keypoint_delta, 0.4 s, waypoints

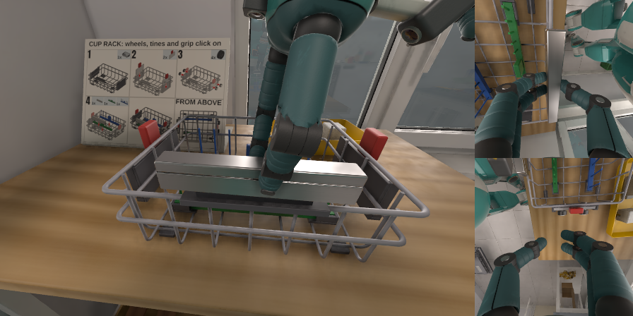R 223 -28 174, -1 100 -5, 11 6 99, 21, tips 0 -20 145, 12 19 146, -12 19 147. L 28 83 122, -17 97 -15, -12 -17 -98, 14, tips 0 15 144, 12 -17 146, -12 -16 146. Base. Head -16 31. Camera 229, 0 51 86, 100 0 0

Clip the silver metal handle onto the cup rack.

R500500500501500505500500496t500501500i500499500m500499500 L500505500502503514498498486t500471485i500529485m500529485 B500500500
